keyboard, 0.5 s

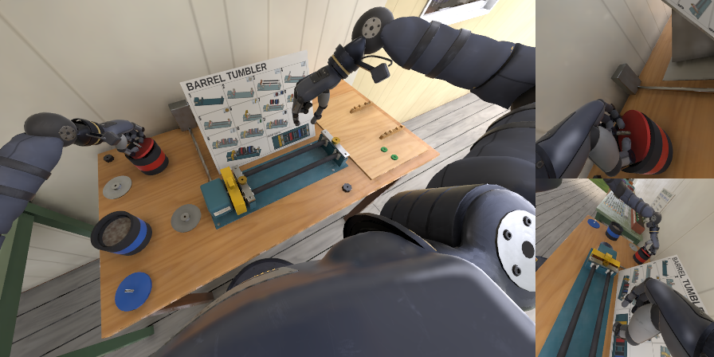R 108 346 405, 0 100 0, -99 0 -16, 17, tips 15 24 125, 16 69 126, 7 43 74, -9 40 66, -21 39 59. L -429 456 404, -2 100 9, -17 9 -98, 9, tips 18 -30 106, 18 -64 108, 6 -44 71, -10 -41 63, -22 -40 55. Base. Camera 1386, 0 85 52, 100 0 0

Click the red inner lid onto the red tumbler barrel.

L> d6 r1 s3 k2 l10 x1 middle 0 0 1 ring 0 2 2 little 1 1 3
